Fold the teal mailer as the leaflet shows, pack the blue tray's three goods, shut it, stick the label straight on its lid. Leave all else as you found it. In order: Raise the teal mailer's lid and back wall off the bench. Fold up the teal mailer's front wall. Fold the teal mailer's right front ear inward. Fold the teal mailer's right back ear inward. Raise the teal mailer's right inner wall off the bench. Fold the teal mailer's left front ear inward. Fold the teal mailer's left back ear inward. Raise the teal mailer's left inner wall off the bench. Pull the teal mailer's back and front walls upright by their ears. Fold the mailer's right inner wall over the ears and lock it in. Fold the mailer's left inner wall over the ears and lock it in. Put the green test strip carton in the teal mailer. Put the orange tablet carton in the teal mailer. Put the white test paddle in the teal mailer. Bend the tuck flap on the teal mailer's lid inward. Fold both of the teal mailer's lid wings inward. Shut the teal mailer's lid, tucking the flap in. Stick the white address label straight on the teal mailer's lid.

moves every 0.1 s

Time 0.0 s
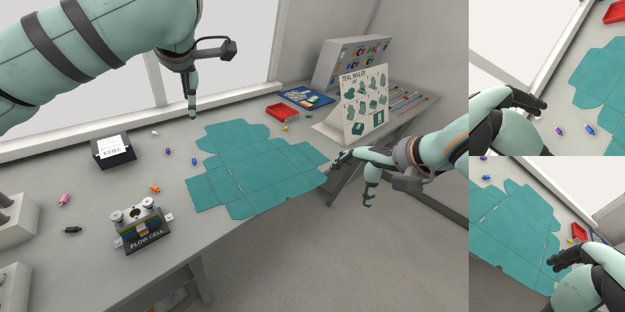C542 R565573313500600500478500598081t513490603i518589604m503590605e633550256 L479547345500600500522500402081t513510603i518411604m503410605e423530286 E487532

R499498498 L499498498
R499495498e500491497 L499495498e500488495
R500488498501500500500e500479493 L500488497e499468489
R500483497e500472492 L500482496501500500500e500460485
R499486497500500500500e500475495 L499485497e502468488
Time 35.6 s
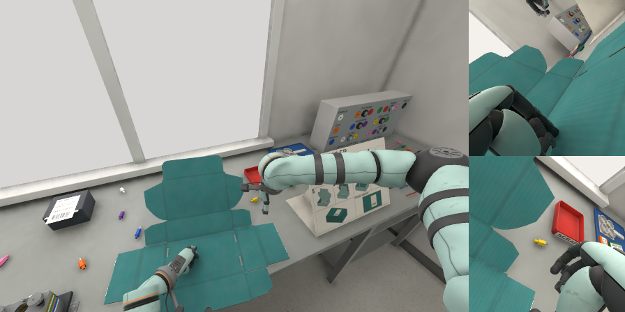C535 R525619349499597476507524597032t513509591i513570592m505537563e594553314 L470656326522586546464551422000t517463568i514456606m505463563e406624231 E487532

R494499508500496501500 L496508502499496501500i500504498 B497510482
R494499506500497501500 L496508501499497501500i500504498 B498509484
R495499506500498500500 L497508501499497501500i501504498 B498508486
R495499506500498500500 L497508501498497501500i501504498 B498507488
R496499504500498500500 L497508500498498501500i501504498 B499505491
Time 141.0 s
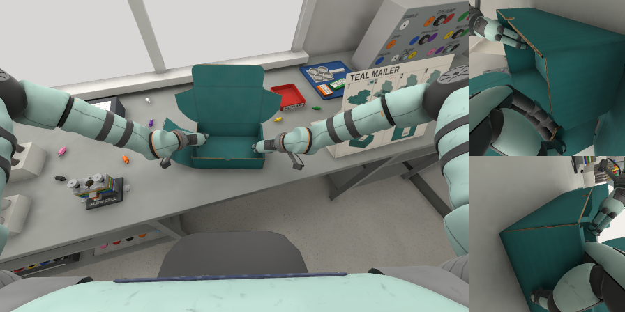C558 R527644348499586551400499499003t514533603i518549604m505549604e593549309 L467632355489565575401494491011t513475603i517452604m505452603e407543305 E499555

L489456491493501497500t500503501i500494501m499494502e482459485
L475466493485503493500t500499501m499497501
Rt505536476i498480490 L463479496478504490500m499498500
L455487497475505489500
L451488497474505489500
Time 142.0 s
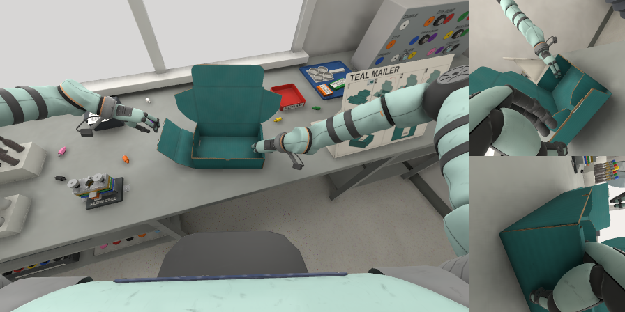C558 R527644349499586551400499499003t514533603i519549604m505549604e592549309 L432617349525595516403526499018t513476605i517446605m503446605e382547284 E499555

L487546500496500490500
L502550499499499495500
L512546499
L511528499501500500500
hold
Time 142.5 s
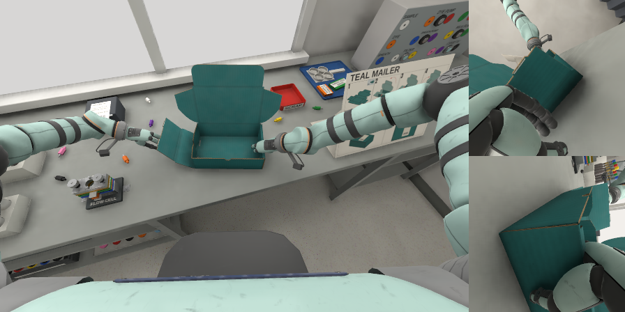C558 R527644348499586551400499499003t514533603i519549604m505549604e593549309 L430641349538592510408538498018t513476605i517446605m503446605e389567288 E499555

L501500500
hold
hold
L514482497500499500500t500503500i500497500m500497500
L527468495t500508500i500491500m500491500
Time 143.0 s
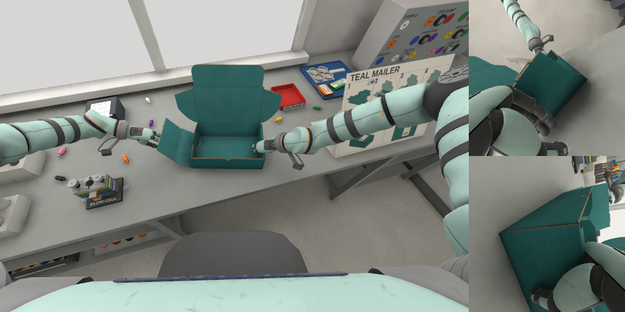C558 R527644348499586551400500499003t514533603i519549604m505549604e593549309 L434637348537592511408538497020t513477605i517445605m503444605e388565288 E499555

L528471495t500513500i500487500m500487500e494476500
L526479497
L529484499499500501500
L533486499499500502500
L534490499500500502500t500501500
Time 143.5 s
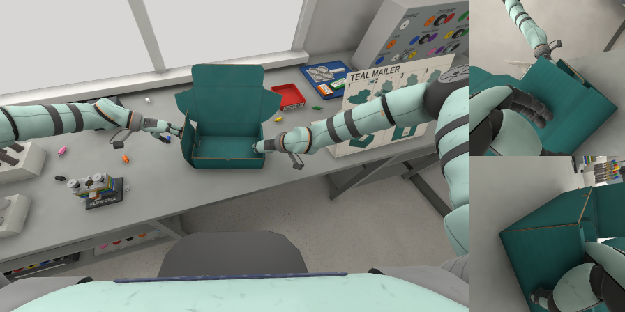C558 R527644348499586551400500499003t514533603i519549604m505549604e593549309 L451627347535593510407536496044t513489605i518433605m503433605e387555289 E499555

L532493499500500502500m500498501
L526496499500500504500
L520498499500499506500
L518499499499499507500
L517502499499500507500m500499500
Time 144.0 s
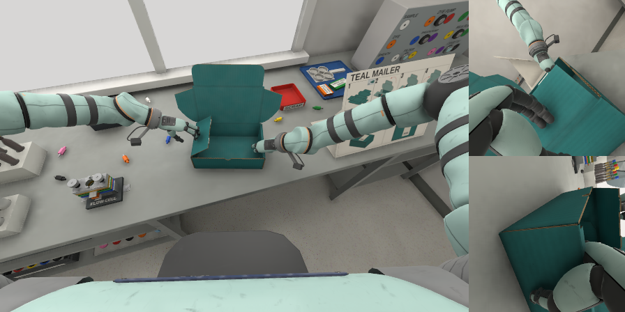C558 R527644348499586551400500499003t514533603i519548604m505549604e593549309 L462626347526596510404527495042t513489605i517437605m503433605e392550295 E499555

L516506500500500507500i501494501m500499500
L515509500500499507500i501493501
L511512499499499506500i501492501
L507514499499500505500
L504509500500500503500m500501500
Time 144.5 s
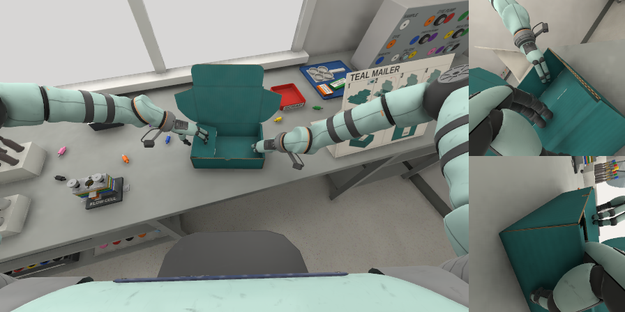C558 R527644348499586551400499499003t514533603i519549604m505549604e592549309 L468632347516598509402517494046t513489605i518429606m503432605e399548300 E499555

Li500501500
Li499503500
hold
L500501500501501501500t500497500m500503500
L499506503507504505500t500492500i500506500m500508500
